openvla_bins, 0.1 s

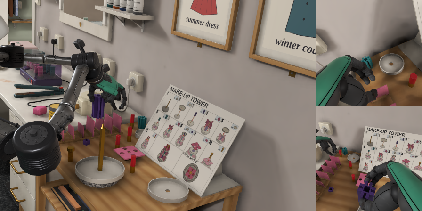R -198 -24 1295, -37 63 69, 85 -8 53, 32, tips 15 23 124, 24 70 125, 7 70 125, -10 42 56, -22 41 51. L -179 5 1712, 9 99 4, -81 10 -58, 16, tips 15 -31 124, 24 -62 125, 7 -62 125, -10 -40 66, -21 -39 60. Base. Camera 1432, 11 -94 -32

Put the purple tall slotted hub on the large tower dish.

133 132 120 127 127 128 46 128 128 128 128 128 128 128 128 128 128 128 128 128 128 128 128 128 128 128 128 128 43 128 128 128 128 128 128 128 128 128 128 128 128 128 128 128 128 128 128
